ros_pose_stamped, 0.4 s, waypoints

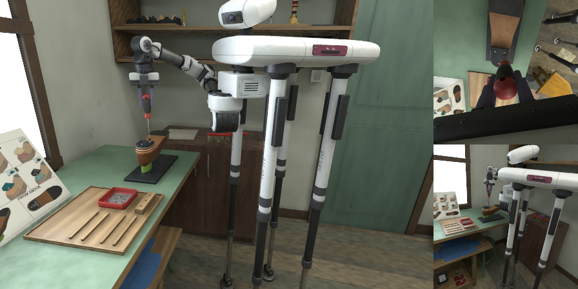R 526 -166 330, 0 3 -100, -99 11 0, 31. Base. Camera 567 874 521, -30 -89 -35, -95 31 2
pose: {position: {x: 0.5263, y: -0.1664, z: 0.3304}, orientation: {x: -0.666, y: 0.746, z: 0.010, w: 0.009}}
gripper: {position: 0.0312}
base: {forward: 0.0000, left: 0.0000, turn_left: 0.000}

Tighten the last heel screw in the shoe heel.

pose: {position: {x: 0.5256, y: -0.1683, z: 0.3344}, orientation: {x: -0.941, y: 0.339, z: 0.015, w: 0.004}}
gripper: {position: 0.0223}
base: {forward: 0.0005, left: 0.0000, turn_left: 0.001}
